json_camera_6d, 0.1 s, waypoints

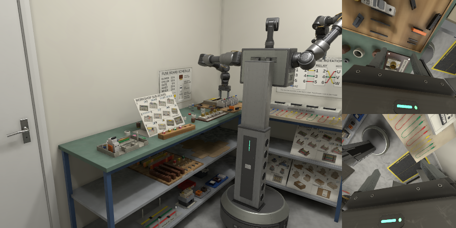R 1171 -442 2057, 1 97 25, 92 -10 38, 110. L 525 -161 2560, 1 97 25, 82 14 -56, 66. Base. Camera 635, -1 -97 -25
{"right": {"position": [1.171, -0.442, 2.057], "rotation": [-0.393, -0.227, 0.891, 0.920, -0.103, 0.379], "gripper": 0.110}, "left": {"position": [0.525, -0.161, 2.560], "rotation": [0.577, -0.211, 0.789, 0.817, 0.141, -0.559], "gripper": 0.066}, "base": [0.000, 0.000, 0.000]}

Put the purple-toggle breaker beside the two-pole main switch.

{"right": {"position": [1.169, -0.443, 2.055], "rotation": [-0.393, -0.228, 0.891, 0.920, -0.105, 0.379], "gripper": 0.110}, "left": {"position": [0.523, -0.162, 2.558], "rotation": [0.584, -0.213, 0.783, 0.812, 0.141, -0.567], "gripper": 0.066}, "base": [0.028, 0.000, -0.022]}
